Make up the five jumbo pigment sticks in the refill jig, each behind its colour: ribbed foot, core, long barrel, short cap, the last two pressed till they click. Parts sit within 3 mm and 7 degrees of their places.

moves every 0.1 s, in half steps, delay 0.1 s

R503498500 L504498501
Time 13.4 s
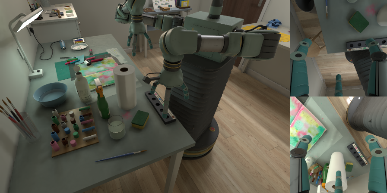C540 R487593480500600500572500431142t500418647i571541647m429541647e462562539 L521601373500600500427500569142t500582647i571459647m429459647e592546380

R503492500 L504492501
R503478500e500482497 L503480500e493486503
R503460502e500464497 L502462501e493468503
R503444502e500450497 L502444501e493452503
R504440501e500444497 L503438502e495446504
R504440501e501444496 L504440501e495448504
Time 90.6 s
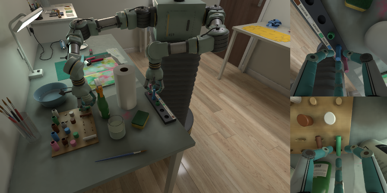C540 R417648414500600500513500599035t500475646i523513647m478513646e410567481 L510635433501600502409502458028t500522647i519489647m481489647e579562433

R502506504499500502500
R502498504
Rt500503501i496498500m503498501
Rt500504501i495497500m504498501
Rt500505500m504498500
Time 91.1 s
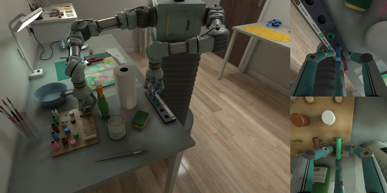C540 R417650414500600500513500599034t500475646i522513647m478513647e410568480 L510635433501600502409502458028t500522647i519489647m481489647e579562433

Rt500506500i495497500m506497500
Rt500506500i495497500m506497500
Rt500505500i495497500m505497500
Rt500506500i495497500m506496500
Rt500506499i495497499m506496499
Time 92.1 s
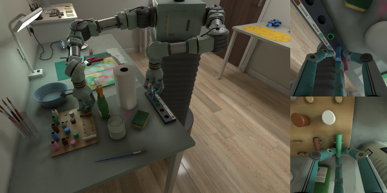C540 R417650414500600500513500599012t500486646i512507646m489507646e410568480 L510635433501600502409502458028t500522647i519489647m481489647e579562433

hold
R502472501500496500500i485490491m514492492
R501446498500490497500
R500414490499476494500
R502398477500460493500
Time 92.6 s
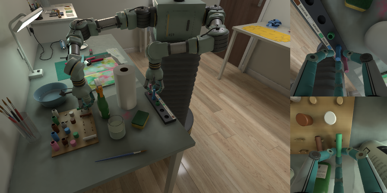C540 R417645413501600500509500600011t500486646i512507646m489507646e409565481 L510635433501600502409502458028t500522647i519489647m481489647e579562433

R504386454498440489500
R512384432496424485500
R523394413493412483500
R538412402491406481500i486489491
R554434401488404482500
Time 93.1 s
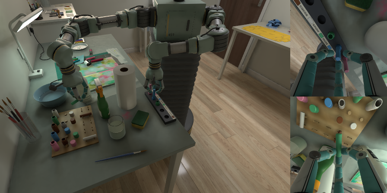C540 R419622401511599500463504593011t500486646i512507646m489507646e413559472 L510635433501600502409502458028t500522647i519489647m481489647e579562433

R567452403484404481500
R580472412480404480500
R592486423477406481500 L502494504
R602500440474406481500 L502480501
R610508453472408480500 L502462494499500504500
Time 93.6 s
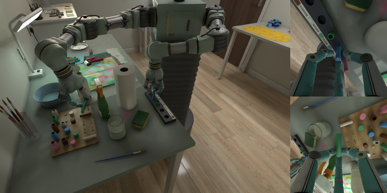C540 R438612377527596502409525532011t500486646i512507646m489506646e435555445 L511634433501600502409502458028t500522647i519489647m481489647e579562433

R616516472468408480500 L505448469498500523500
R623524490466410478500 L510442445496500546500
R628528513464412479500 L518448424496500568500e644564485
R631530530461414479500 L522456415495500583500e660600499
R626530551461418479500i486488490m513492492 L525470407494500591500
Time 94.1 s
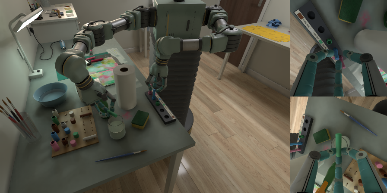C540 R463617372540592503415538463011t500486646i512507646m490506646e439560442 L511624424477597500411479459028t500522647i519489647m481489647e595563431

R614530567462424480500 L522478405494500591500
R597528577466438483500 L513484406494498584500
R580524577472452485500 L502490411494498570500
R559522565483470490500 L490498429496498546500
R543520550492484494500 L480502449497498525500
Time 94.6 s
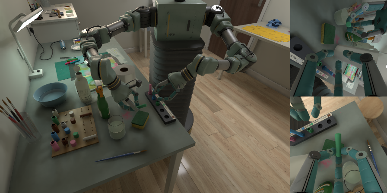C540 R490625388552586503458528413011t500486646i512507646m490506646e429570451 L513618400419558496448424461028t500522647i519489647m481489647e620595439

R525514530497494498500 L484500474
hold
hold
hold
hold
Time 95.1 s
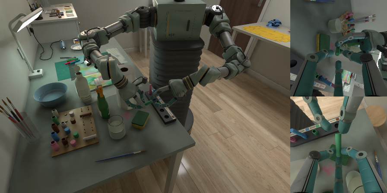C540 R494627393553585503463526411011t500486646i512507646m490506646e428572453 L510618394415552495453421461028t500522647i519489647m481489647e617596439

Rm512492493 L493508503498498506500
L484518501496498512500
L479522502497498510500
R502496504 L480514500
L486504502
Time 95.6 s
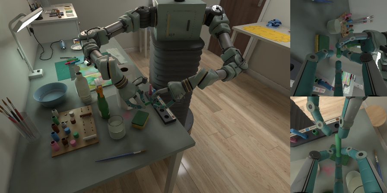C540 R494627393553585503463527411011t500486646i512507646m489506646e428572453 L507622394412548493458418462028t500522647i519489647m481489647e614601441

hold
Rt501513493i487487491m512493493 L500498503
Lt500496500i496502500m504502500
Lt500495500i495503500m504503500
Lt500495500m504503500
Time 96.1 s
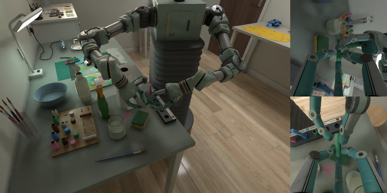C540 R494627393553585503463527411011t500486646i513506646m490506646e428572453 L506622394412548493458418462024t500520647i518490647m483490647e613601441

Lt500495500i495503500m505503500
Rt501512494i488490492m508494496 Lt500495500i495503500m505503500
Rt501510495i490491494m505496497 Lt500495500i495503500m505503500
Rt501510495 Lt500497500i495503500m500500499
Rt501511495 Lt500500499i495503500
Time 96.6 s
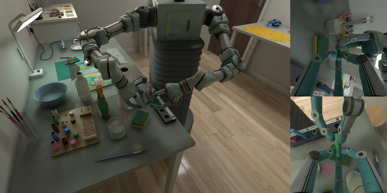C540 R494627393553585503463527411012t500486646i513506646m489506646e428572453 L506622394412548493458418462012t500514647i511493647m487492648e613601441

Rt501511495 Lt500496498i496503497m507504497
Lt500491496i491505494m513508494
Lt500489495i489506492m515509492
Lm514509493
hold
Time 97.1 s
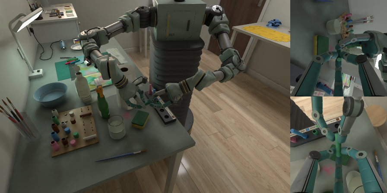C540 R494627393553585503463527411012t500486646i513507646m489507646e428572453 L506622394412548493458418462009t500512647i509495646m488493647e613601441

Lm513509493
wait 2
Rt500506498i495495497m503498499
Rt500501500i499500500m501500500
Rt500499500i501501500m499501500
Rt500497500i502501500m497501500
Rt500496499i503501499m496501499
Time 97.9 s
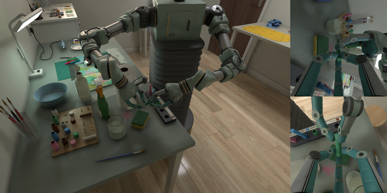C540 R494627393553585503463527411014t500485647i514508647m489508647e428572453 L506622394412548493458418462009t500512647i509495646m488493647e613601441

Rt500492500i507503500m492504500
Rt500492500i509505500m491505500
Rt500494500i506504500
Rt500497500
hold
